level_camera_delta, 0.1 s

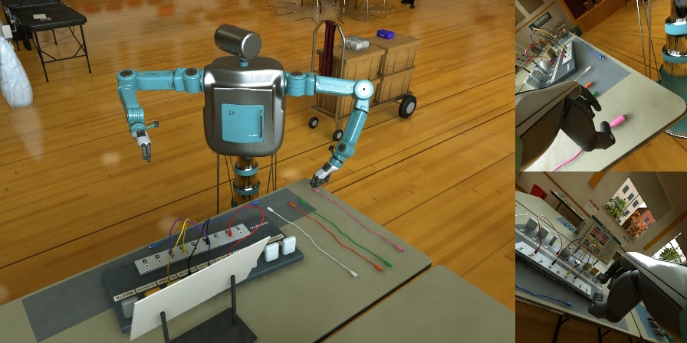R -445 951 1587, 13 93 -35, 31 -37 -87, 10, tips 17 30 106, 18 65 108, 7 44 74. L 298 1202 1791, -7 98 16, 82 -3 57, 15, tips 17 -26 107, 18 -68 108, 7 -44 74. Base. Camera 1244, 0 53 85, 100 0 0

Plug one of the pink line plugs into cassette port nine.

R500500500500500500499t500500500i500500500m500500500 L499503501t500500500i500500500m500500500
